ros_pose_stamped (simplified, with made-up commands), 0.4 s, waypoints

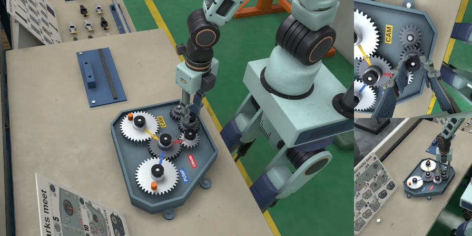R 299 -32 101, 0 0 -100, -91 -41 1, 31. Base. Camera 605 551 828, -27 -60 -75, -94 34 7
pose: {position: {x: 0.2986, y: -0.0319, z: 0.1013}, orientation: {x: 0.841, y: -0.541, z: -0.001, w: 0.003}}
gripper: {position: 0.0310}
base: {forward: 0.0000, left: 0.0000, turn_left: 0.000}

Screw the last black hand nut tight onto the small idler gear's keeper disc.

pose: {position: {x: 0.2986, y: -0.0318, z: 0.1014}, orientation: {x: 0.841, y: -0.541, z: 0.000, w: 0.002}}
gripper: {position: 0.0182}
